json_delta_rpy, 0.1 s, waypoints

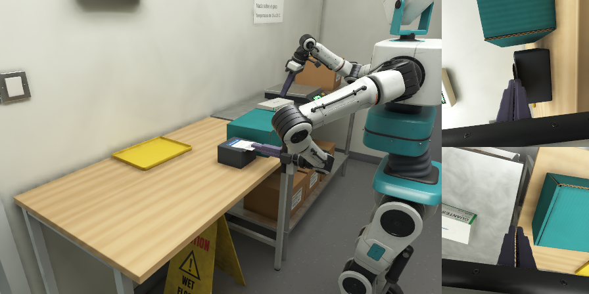R 572 -217 186, 37 2 -93, -6 100 0, 4. L 477 228 79, 100 0 0, 0 0 -100, 0. Base. Camera -45 1203 536, 53 -76 -38, -82 -57 -1

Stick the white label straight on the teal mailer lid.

{"right": {"position": {"x": -0.3, "y": 0.3, "z": -0.3}, "rotation": {"roll": 0.0, "pitch": -0.3, "yaw": 0.0}, "grip": 0.05}, "left": {"position": {"x": -1.1, "y": 0.1, "z": 2.4}, "rotation": {"roll": -0.2, "pitch": -0.2, "yaw": 0.0}}, "base": {"forward": -0.3, "left": 0.0, "turn_left": 0.0}}
